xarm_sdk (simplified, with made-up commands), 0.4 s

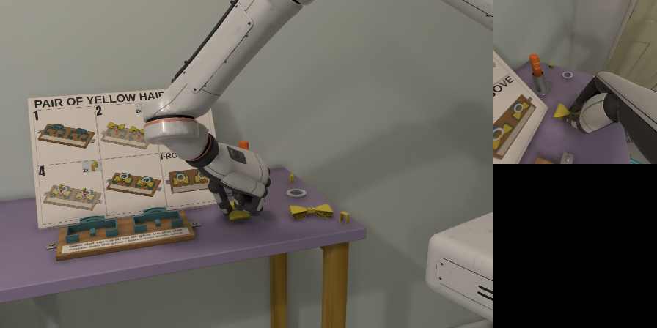R 640 199 23, 43 -13 -89, -30 -95 0, 0, tips 21 51 177, 23 76 179, 9 62 101, -14 57 90, -30 56 81. Base. Camera -153 652 393, 82 -50 -29, -53 -85 -3
arm.set_servo_cartesian([640.3, 199.4, 23.2, -179.9, -26.9, -17.5])
arm.set_gripper_position(0)
arm.move_thumb(21.3, 50.7, 176.5)
arm.move_index(23.4, 76.4, 178.5)
arm.move_middle(8.6, 62.0, 101.5)
arm.move_ring(-14.0, 57.1, 90.4)
arm.move_little(-29.9, 56.1, 81.4)
base.move(0.0, 0.0, 0.0)

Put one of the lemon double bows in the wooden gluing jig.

arm.set_servo_cartesian([644.0, 214.6, 62.9, -179.7, -27.4, -12.9])
arm.move_thumb(22.3, 61.2, 173.5)
arm.move_index(25.3, 66.0, 175.2)
arm.move_middle(8.6, 62.0, 94.9)
arm.move_ring(-13.9, 58.1, 84.2)
arm.move_little(-29.3, 57.6, 76.4)
base.move(-0.2, 0.1, 0.0)
